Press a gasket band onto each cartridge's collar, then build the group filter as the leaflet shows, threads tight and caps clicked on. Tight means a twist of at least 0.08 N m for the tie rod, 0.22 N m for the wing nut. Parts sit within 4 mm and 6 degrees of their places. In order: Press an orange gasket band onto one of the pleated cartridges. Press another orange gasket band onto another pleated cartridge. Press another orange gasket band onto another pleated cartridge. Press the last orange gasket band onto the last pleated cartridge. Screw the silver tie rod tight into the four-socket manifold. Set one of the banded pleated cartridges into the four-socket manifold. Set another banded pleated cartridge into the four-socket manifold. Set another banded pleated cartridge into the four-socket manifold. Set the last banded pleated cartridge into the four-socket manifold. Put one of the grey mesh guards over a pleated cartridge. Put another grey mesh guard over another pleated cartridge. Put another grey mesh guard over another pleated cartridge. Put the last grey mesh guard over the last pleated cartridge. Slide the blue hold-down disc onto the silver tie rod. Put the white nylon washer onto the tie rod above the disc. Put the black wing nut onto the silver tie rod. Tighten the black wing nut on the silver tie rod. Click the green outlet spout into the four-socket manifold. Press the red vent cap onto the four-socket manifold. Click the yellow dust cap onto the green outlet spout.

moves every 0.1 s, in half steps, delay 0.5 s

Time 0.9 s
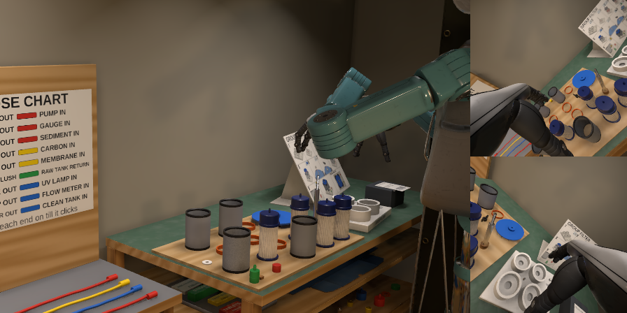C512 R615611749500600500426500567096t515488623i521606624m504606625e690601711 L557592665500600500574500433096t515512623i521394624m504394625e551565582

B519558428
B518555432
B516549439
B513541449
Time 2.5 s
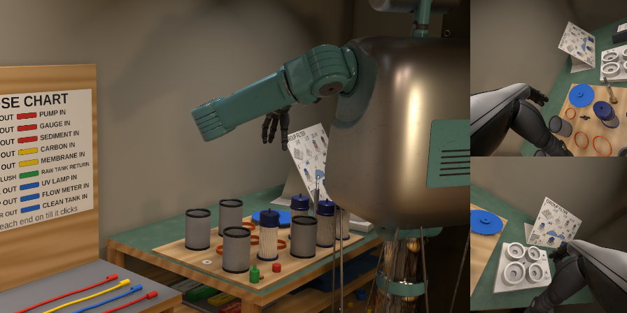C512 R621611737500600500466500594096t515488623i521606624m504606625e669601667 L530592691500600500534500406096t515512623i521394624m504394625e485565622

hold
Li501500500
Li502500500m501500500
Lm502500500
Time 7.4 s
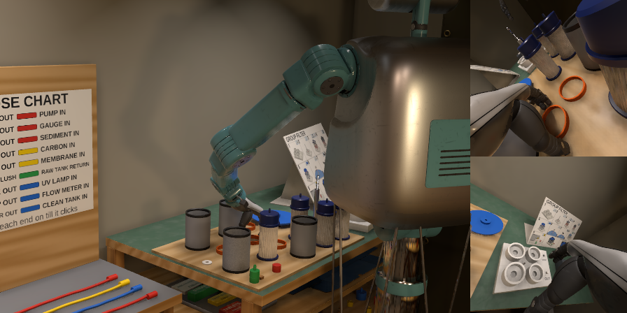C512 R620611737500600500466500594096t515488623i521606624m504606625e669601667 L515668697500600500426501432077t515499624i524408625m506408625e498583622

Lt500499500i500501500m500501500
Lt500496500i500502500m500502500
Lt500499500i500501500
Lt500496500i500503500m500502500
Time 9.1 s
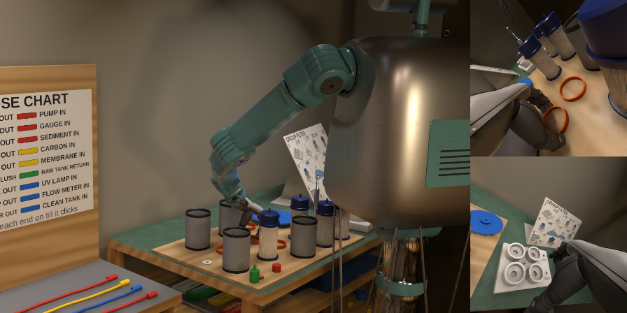C512 R620611737500600500466500594096t515488623i521606624m504606625e669601667 L515667697500600500426500432054t515488624i524419625m506419625e497582622

L524394509500494498500
L537398510500494500500
L556412514500494500500e487468515
L577432522500494498500
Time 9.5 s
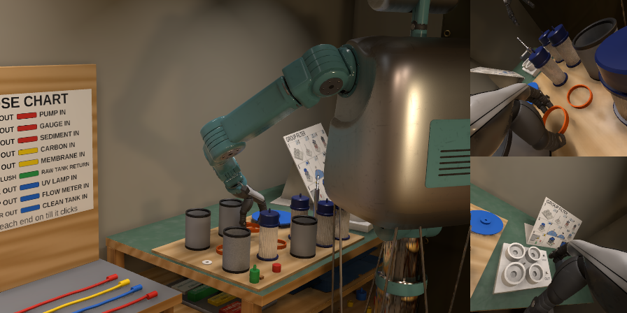C512 R620611737500600500466500594096t515488623i521606624m504606625e669601667 L515655697500600500427500431053t515488624i524420625m506419625e490576618

L594458527498496498500
L603482531498496498500
L598504528500496498500
L585524524502494500500
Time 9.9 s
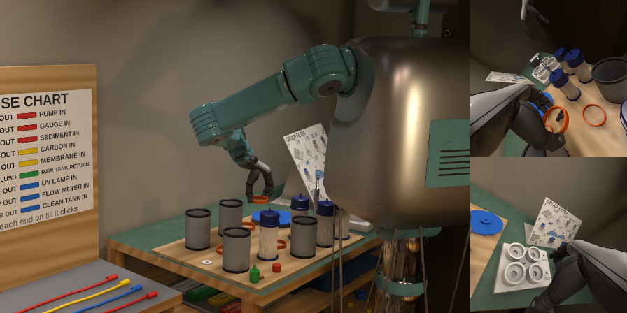C512 R620611737500600500466500594096t515488623i521606624m504606625e669601667 L519635698500600500430500429053t515488624i524420625m506419625e483566616

L561540517
L535550509500496500500
L513542503
L504522501
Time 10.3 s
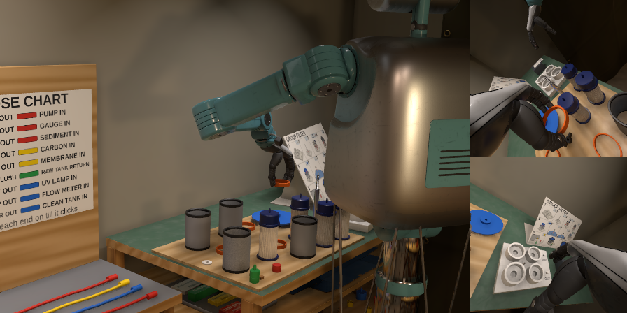C512 R620611737500600500466500594096t515488623i521606624m504606625e669601667 L535623702500600500432500426053t515487624i524420625m506419625e486566625

hold
hold
hold
hold
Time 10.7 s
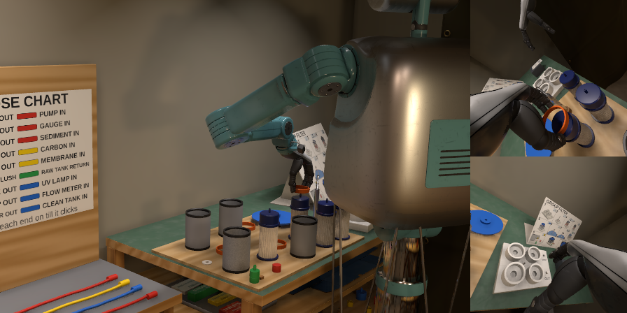C512 R621611737500600500466500594096t515488623i521606624m504606625e669601667 L551630707500600500435500424053t515487624i524420625m506419625e494572631

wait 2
L500500500502500502500
L500502500503500503500
L500504498503500503500
L500506500
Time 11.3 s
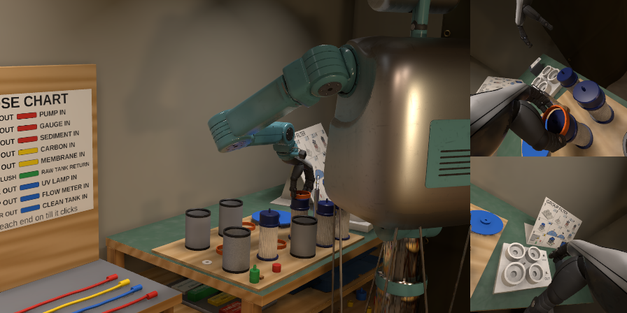C512 R620611737500600500466500594096t515488623i521606624m504606625e669601667 L552633707500600500435500424056t515489624i524419625m506419625e495574631

L500510500
L500512500
L500510500
hold
hold
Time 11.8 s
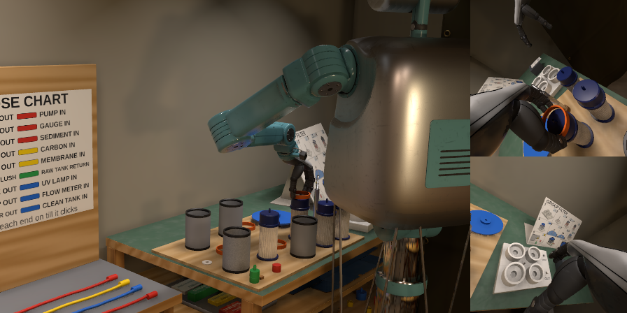C512 R620611737500600500466500594096t515488623i521606624m504606625e669601667 L552633707498600501435500424058t515491624i524418625m506418625e495574631

hold
hold
L500490500
L502482498500500502500
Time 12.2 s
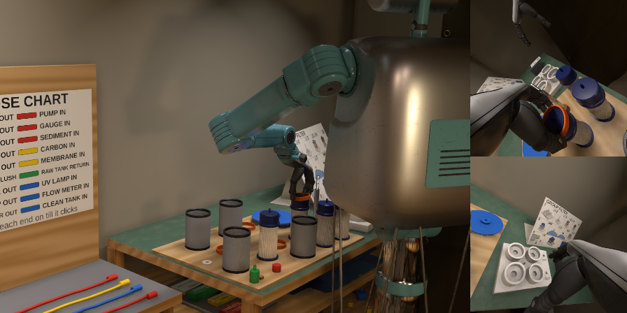C512 R620611737500600500466500594096t515488623i521606624m504606625e669601667 L552635707498600502436500424058t515491624i524418625m506418625e496575631

L503488497506500511500
L505500497512500518500
L505504497511500514500
L502506498
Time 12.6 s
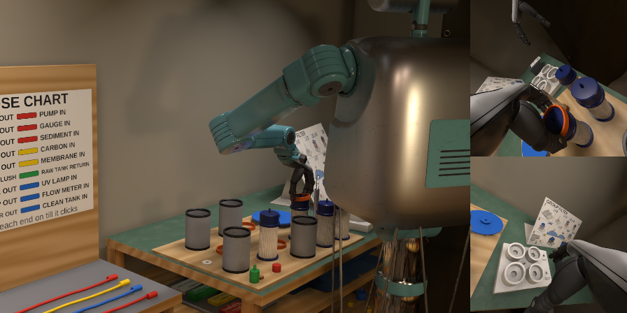C512 R620611737500600500466500594096t515488623i521606624m504606625e669601667 L552635707498600502435500424058t515491624i524418625m506418625e496575631

L500510500
L498514500
hold
hold
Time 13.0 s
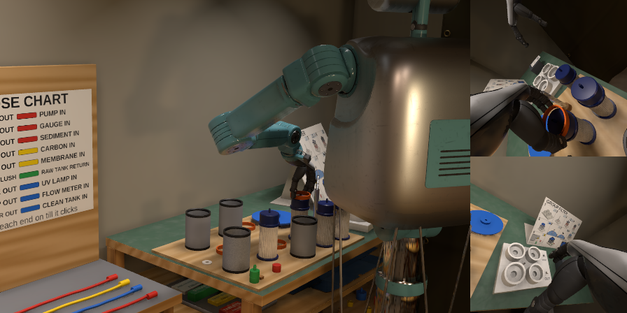C512 R620611737500600500466500594096t515488623i521606624m504606625e669601667 L552633707492599506436499424058t515491624i524418625m506418625e496575630

hold
hold
hold
L500508502498500498500t501492500i499504500m500504500
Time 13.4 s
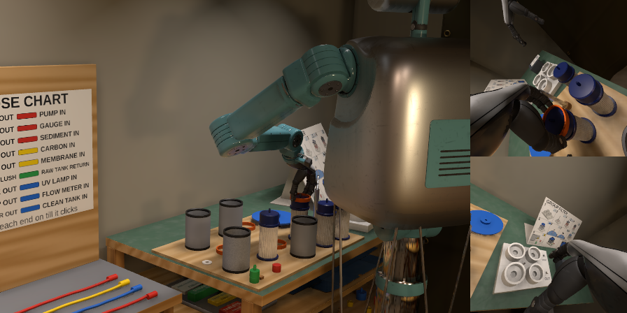C512 R620611737500600500466500594096t515488623i521606624m504606625e669601667 L552636707489599508436499423058t515491624i524418625m506418625e496576630

L501516504495500497500t501488499i499506499m500505499
L501520504
L500518502498500498500t501485499i499508500m500507499
L500514500t502472495i499514498m500513497
L500508500t503458489i498522497m500520495
L500506500t504454486i498524495m500522493
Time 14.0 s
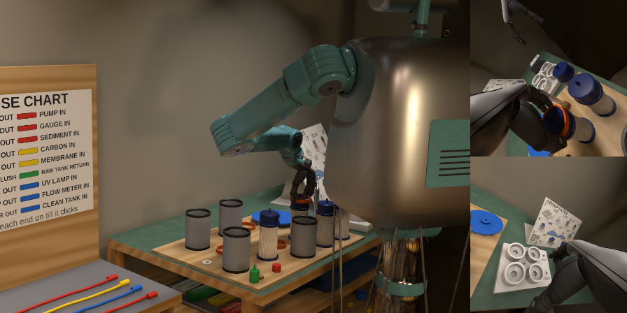C512 R620611737500600500466500594096t515488623i521606624m504606625e669601667 L552636707490599508436499423058t515491624i524418625m506418626e496576630

L500504500
L500508500
L500514500
L500520498
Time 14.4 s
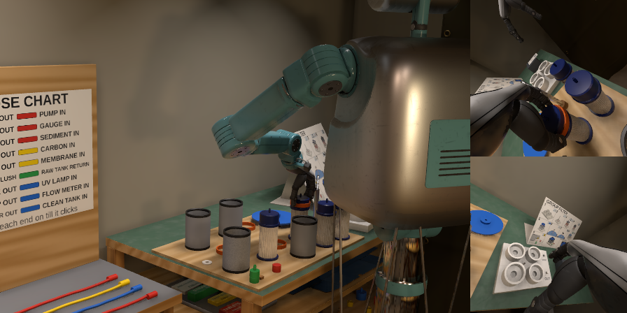C512 R620611737500600500466500594096t515488623i521606624m504606625e669601667 L552640707491599505436498424056t516489624i524419625m506419625e498577631

L500524498
L500528498t504456487i497521496m499520495
L498532498e504504501
L497532497
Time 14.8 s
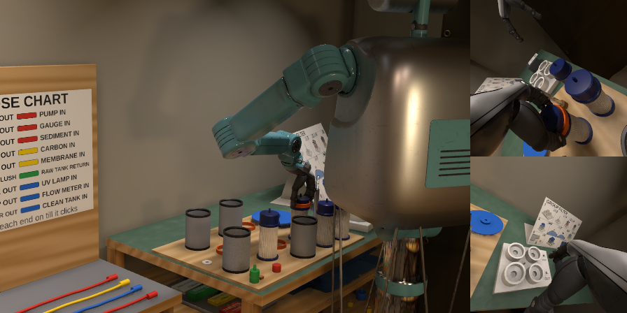C512 R620611737500600500466500594096t515488623i521606624m504606625e669601667 L552640707491599506436499424055t515489624i525420625m506419625e498578630

L495534497t504456489i498520497
hold
hold
hold
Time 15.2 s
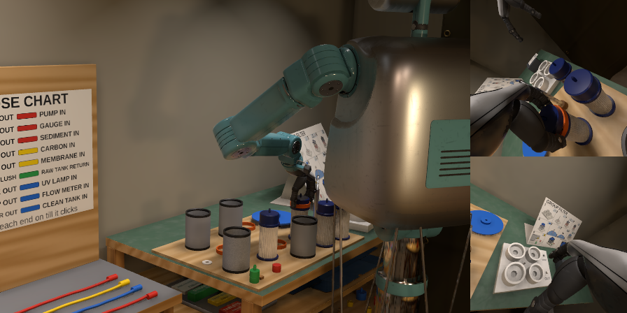C512 R621611737500600500466500594096t515488623i521606624m504606625e669601667 L553641707491599507436499424055t515490624i524421625m506420624e498578630

L495516495
L495502495t502466494i499514498m501513498
L495500497t501488499i500505499m500505499
Lt500501500i500501500m500501500
Lt500502500i499500500m499500500
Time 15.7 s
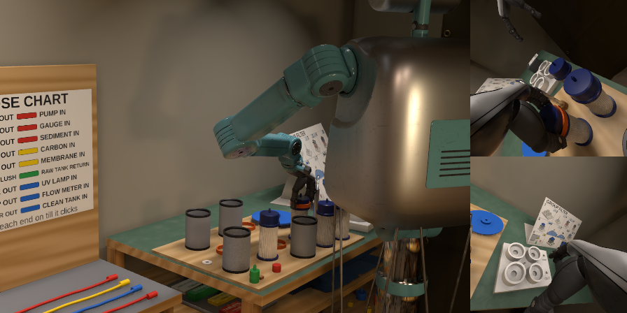C512 R621611737500600500466500594096t515488623i521606624m504606625e669601667 L553642708492599507436500424055t515491624i524422625m505421624e498578631

L500502498t500502500i499499500m500499500
Lt500502500i500498500m500498500
Lt500505499i500495500m500494500
Lt500507499i500489500m501488500
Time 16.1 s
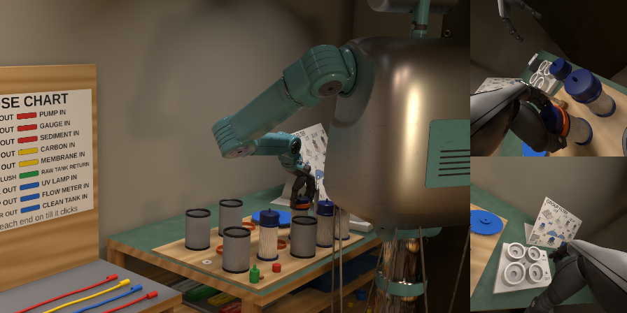C512 R620612737500600500466500594096t515488623i521606624m504606625e669601667 L553641707491599506436499424056t515491624i524420625m506420624e498577631

Lt500504500i500491500m501491500
Lt500500501i500495501m501496501
L500496500
L500478500i500501500
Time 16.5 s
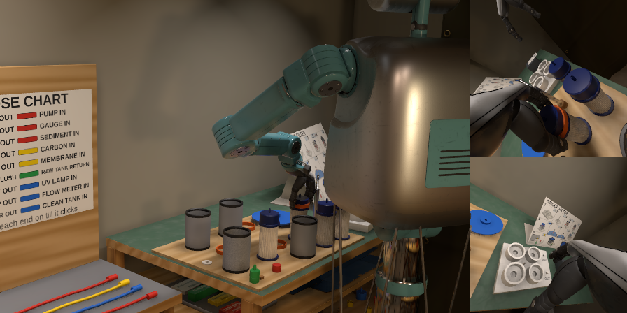C512 R620611737500600500466500594096t515488623i521606624m504606625e669601667 L552641707491599506436498424061t515495624i524418625m505418624e498577631

L496460501500498500500
L485464507500488500500t500499500
L470482515500478498500t500501500i500497500m500498500
L447508528499464496500
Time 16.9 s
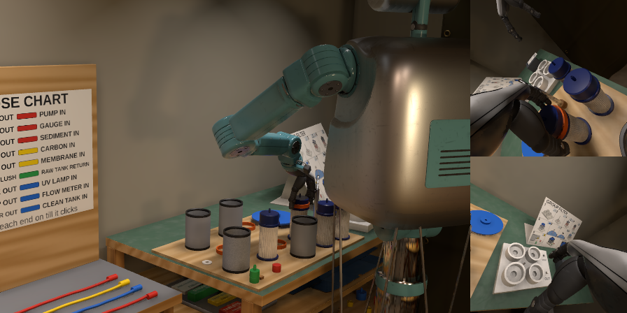C512 R620611737500600500466500594096t515488623i521606624m504606625e669601667 L552641707491599506436498424076t515500624i524409625m506408625e498577631

L423526539501452494500i500498500
L410534546501444494500
L406538549501440494500
L405538552501440494500
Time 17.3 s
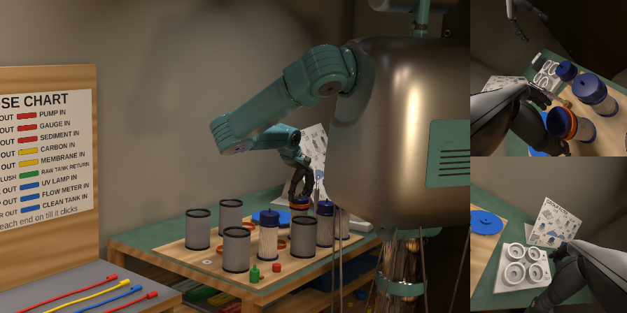C512 R620611737500600500466500594096t515488623i521606624m504606625e669601667 L550635708491599505440499420073t515498625i524410625m506409625e496576631

L404538550501440494500
L412540546501442496500
L423548539501444496500
L448554526501454496500
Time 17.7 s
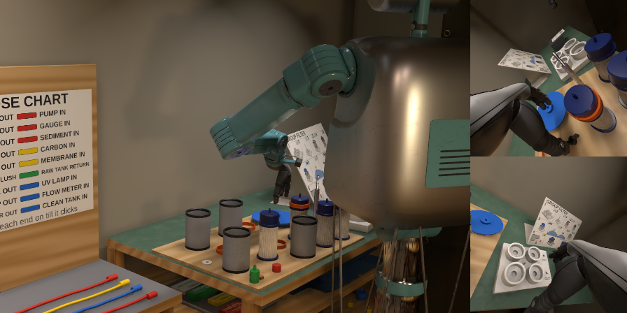C512 R620611737500600500466500594096t515488623i521606624m504606625e669601667 L535640716494600502471500404077t515499625i524407625m506407625e497578629

L474554514502464498500
L491534504500480500500
L498514500
hold
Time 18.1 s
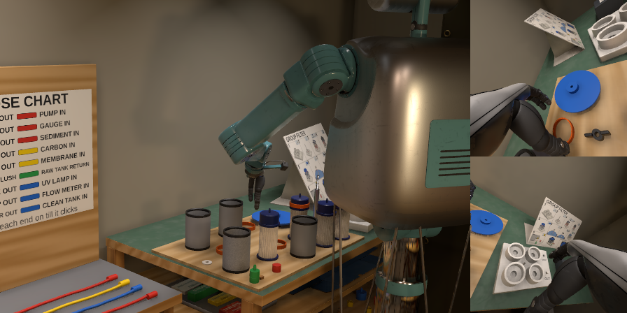C512 R620611737500600500466500594096t515488623i521606624m504606625e669601667 L516648726498600500513500401077t515499625i524407625m506407625e503581632

hold
hold
hold
hold
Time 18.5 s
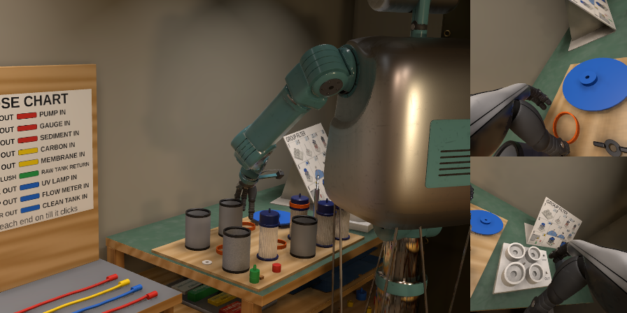C512 R621611737500600500466500594096t515488623i521606624m504606625e669601667 L510657729501600499534499406077t515499625i524407625m506407625e511584637

L504520499
L506542501
L506550499
L502542500
L500526500
L498510500
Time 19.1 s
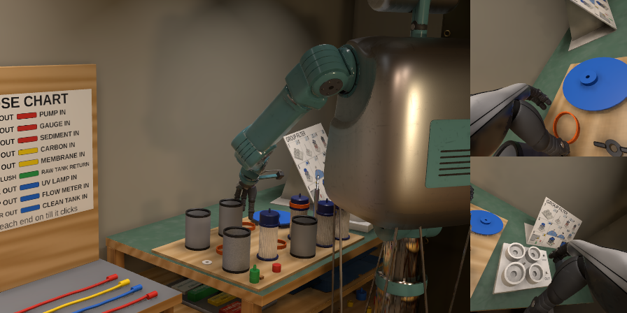C512 R620611737500600500466500594096t515488623i521606624m504606625e669601667 L511657729500600500534500406077t515499625i524407625m506407625e511584637

hold
Lt500498500i500503500m500503500
L500500500t500496500i500505500m500505500
Lt500496500i500505500
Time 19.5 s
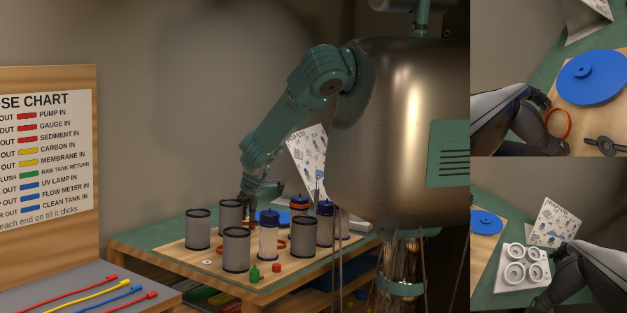C512 R620611737500600500466500594096t515488623i521606624m504606625e669601667 L512666728500600500534499406077t515499625i524407625m506407625e517585640

Lt500496500i500505500m500505500
Lt500496500i500505500m500505500
Lt500496500
Lt500496500
Lt500497500i500502500m500502500
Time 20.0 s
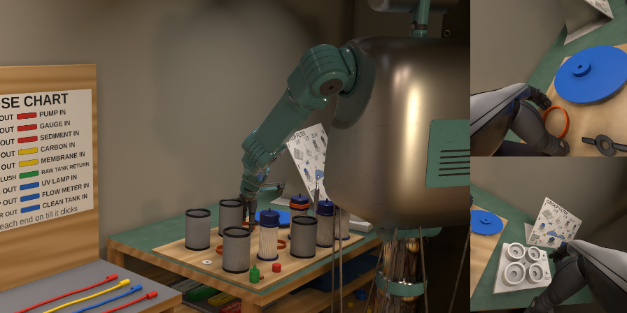C512 R620611737500600500466500594096t515488623i521606624m504606625e669601667 L511667729500600500534500406074t515498625i524409625m506409625e518585641

Lt500497500i500503500
Lt500497500m500503500
Lt500497500i500503500
Lt500497500m500503500
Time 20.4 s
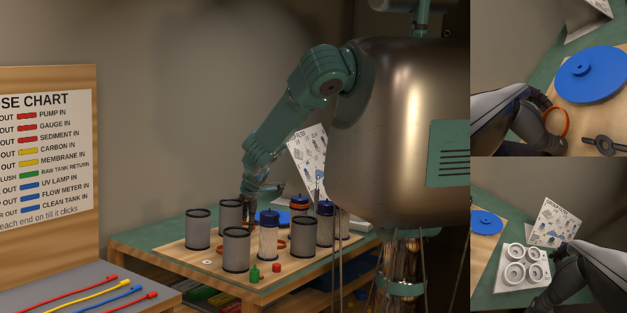C512 R620611737500600500466500594096t515488623i521606624m504606625e669601667 L511667729500600500534500406061t515492625i524416625m506416626e518585641

hold
Li500502500
L500486500
L500464500500502500500e468492484
L500434500502506500500e448488477
L500408500500510500500i500501500m500501500e439478474
L502394500500512500500
L508390498500512500500
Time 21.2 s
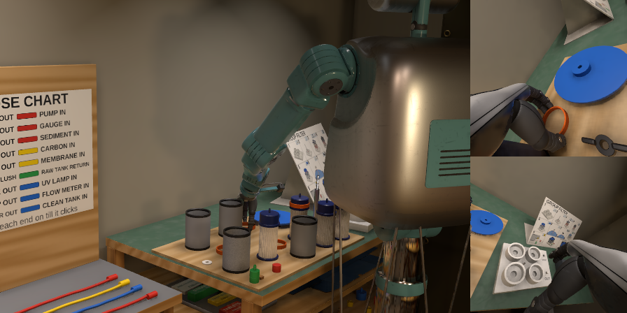C512 R620611737500600500466500594096t515488623i521606624m504606625e669601667 L511667729500600500534500406054t515488624i524420625m506420626e518585641

L518390496500514498500i500501500
L529392494498514498500
L545400490498514500500
L563410488498514500500
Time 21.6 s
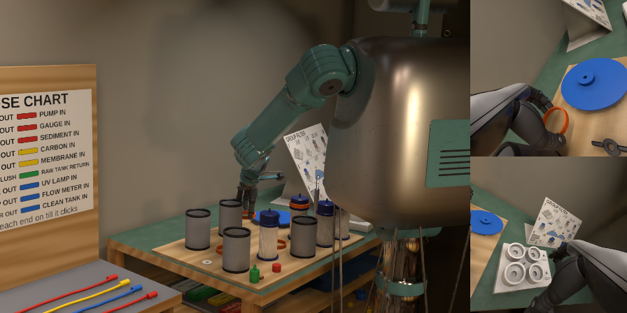C512 R620611737500600500466500594096t515488623i521606624m504606625e669601667 L511655729500600500530500405053t515488624i524421625m506420626e509583637

L581426484500514498500e495482513
L592442482500514498500m500501500
L602462480498514498500
L608476478498514500500
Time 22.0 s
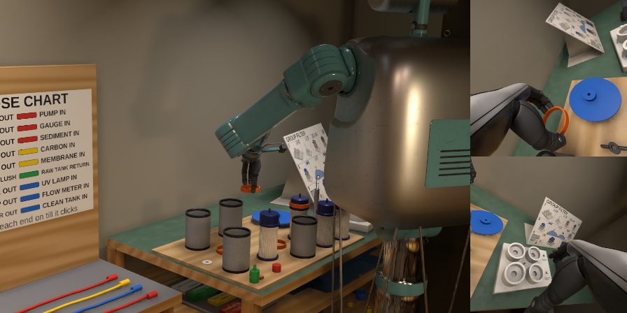C512 R620611737500600500466500594096t515488623i521606624m504606625e669601667 L515632728500600501521501402052t515488625i524421625m506421626e500577633

L610488478500512500500
L609496476500512500500
L609498476500514498500
L610500478500514498500
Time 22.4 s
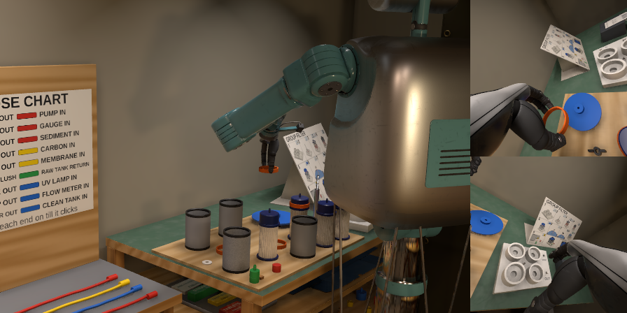C512 R620611737500600500466500594096t515488623i521606624m504606625e669601667 L528617725500600501512501401052t515488625i524421625m506421626e498574635

L608508478500514500500e551512528
L605522477500514500500
L592544480500514500500
L572570484500514500500
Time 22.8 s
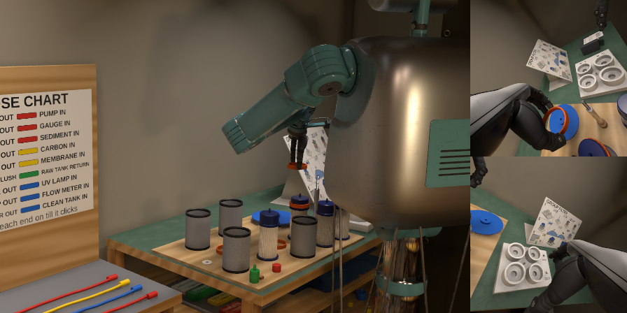C512 R620611737500600500466500594096t515488623i521606624m504606625e669601667 L553613720500600500502500400052t515488625i524421625m506421626e506577640

L545580490500512500500
L521574495500510498500
L506552499500506498500
L500524500
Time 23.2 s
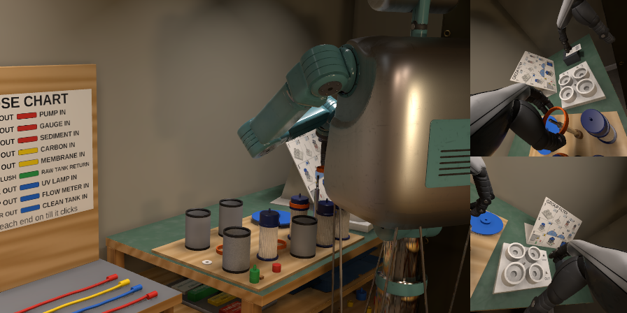C512 R620611737500600500466500594096t515488623i521606624m504606625e669601667 L575615715500600500492500400052t515488625i524421625m506421626e516580645

hold
hold
hold
hold
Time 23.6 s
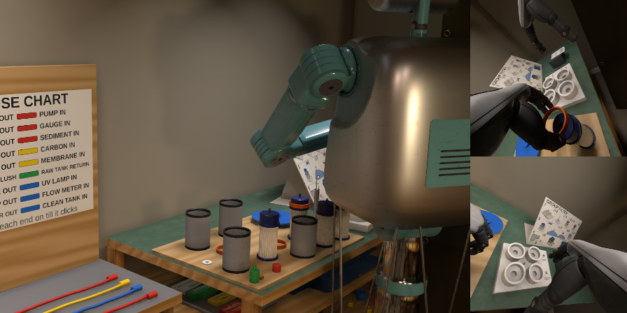C512 R620611737500600500466500594096t515488623i521606624m504606625e669601667 L586629712500600500483500401052t515488625i524421625m506421626e524586644

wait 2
L500502500501500504500
L502504500502500508500
L502504500
L500506500
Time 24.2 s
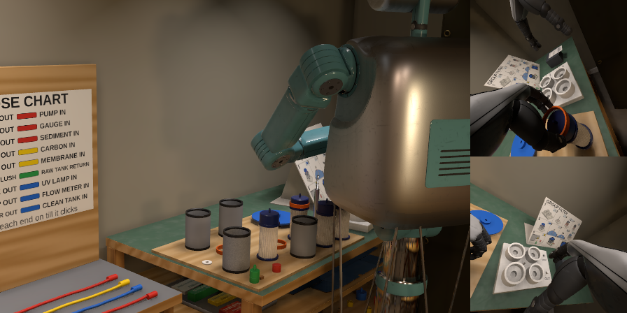C512 R620611737500600500466500594096t515488623i521606624m504606625e669601667 L586632712500600500482500402055t515490625i524420625m506420626e524587643

L500510500
L500514500
hold
hold
hold
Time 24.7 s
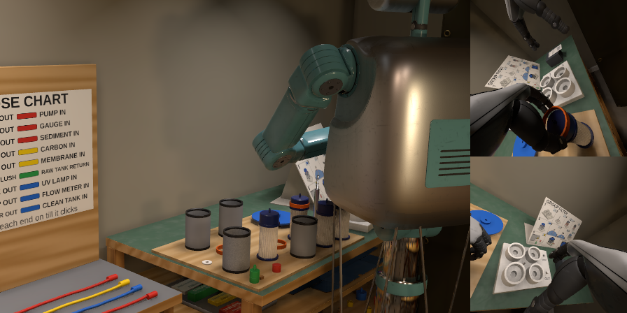C512 R620611737500600500466500594096t515488623i521606624m504606625e669601667 L586633712497600501482500402057t515492624i524420626m506419626e525587643

hold
hold
L502506500501500504500t501491500i499504500m500504499e501496506
L502514502501500506500t501487499i499506499m500506498
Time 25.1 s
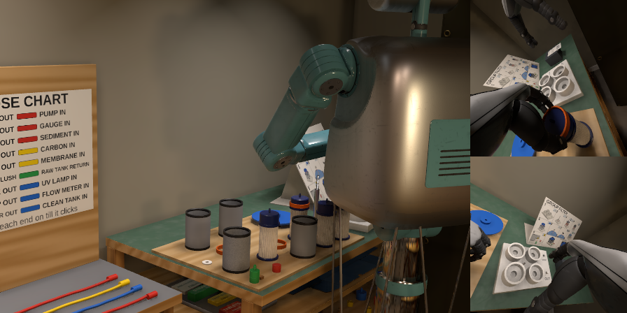C512 R620611737500600500466500594096t515488623i521606624m504606625e669601667 L586635712497600501482500402058t515492624i524419626m506419626e525587643

L502520502
L500520500t501484498i499508499m500507498
L500514498t502470495i499514498m500513497
L500508498t504456489i498521496m500520494
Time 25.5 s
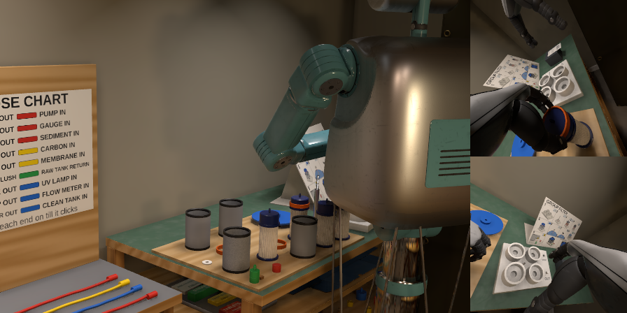C512 R620611737500600500466500594096t515488623i521606624m504606625e669601667 L586635712497600501482500402058t515492624i524419626m506419626e525587643

L500504500t504453487i498524496m500523494
L498504500i497524495m500523493
L498508500
L500514500
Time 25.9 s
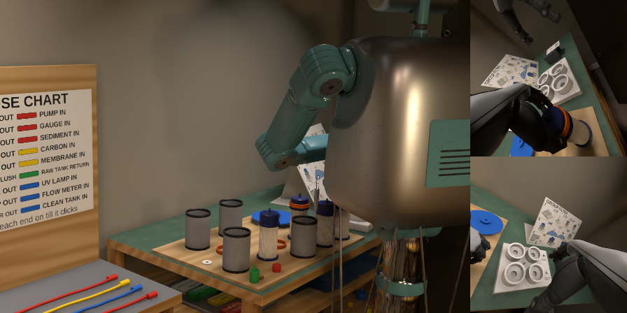C512 R620611737500600500466500594096t515488623i521606624m504606625e669601667 L587639713494600501482500402056t515491624i524420625m506419625e527587643

L500516500
L498522498
L498526498t505454487i498522496m499522494
L498530498t504455487
